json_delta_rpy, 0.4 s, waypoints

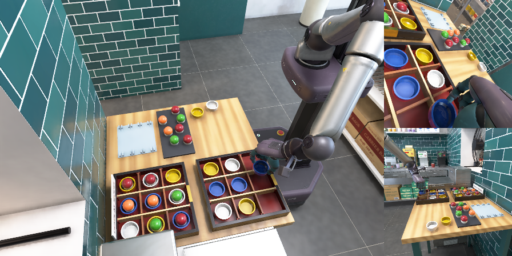R 364 389 79, 0 0 -100, 62 -78 0, 31, tips 15 16 124, 15 77 125, 6 45 62, -10 42 56, -22 42 51. Base. Camera 659 815 831, -8 -64 -77, -99 13 0

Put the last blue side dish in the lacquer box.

{"arm": {"position": {"x": -5.9, "y": 96.2, "z": -4.6}, "rotation": {"roll": 0.2, "pitch": 0.0, "yaw": 10.2}, "grip": 0.16, "thumb": {"thumb_x": 0.9, "thumb_y": 12.6, "thumb_z": -1.9}, "index": {"index_x": 0.3, "index_y": -11.6, "index_z": -1.2}, "middle": {"middle_x": 0.0, "middle_y": -0.8, "middle_z": 0.4}, "ring": {"ring_x": -0.1, "ring_y": 0.2, "ring_z": -0.1}, "little": {"little_x": 0.6, "little_y": -0.4, "little_z": 0.1}}, "base": {"forward": 0.1, "left": 0.0, "turn_left": 0.0}}
